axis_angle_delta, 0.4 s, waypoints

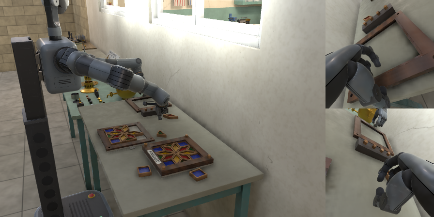R 535 -186 874, 8 17 -98, 47 87 18, 4, tips 17 32 108, 25 60 109, 6 44 75, -13 40 66. L 628 294 848, 1 -2 -100, -14 99 -2, 28, tips 17 -16 108, 27 -77 109, 6 -44 75, -13 -40 67. Base. Camera -137 -1606 1547, 41 84 -37, 90 -44 -2

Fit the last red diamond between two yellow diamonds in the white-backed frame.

right position: 10.0 4.4 -1.0; rotation: 0.12 -0.14 -0.98 7.6; thumb: 0.0 0.1 0.0; index: 0.0 0.0 0.0; middle: 0.0 0.0 0.0; ring: 0.0 0.0 0.0
left position: 0.0 0.0 0.0; rotation: -0.76 0.65 -0.01 0.1; gripper: 2.7; thumb: 0.0 0.0 0.0; index: 0.0 0.0 0.0; middle: 0.0 0.0 0.0; ring: 0.0 0.0 0.0
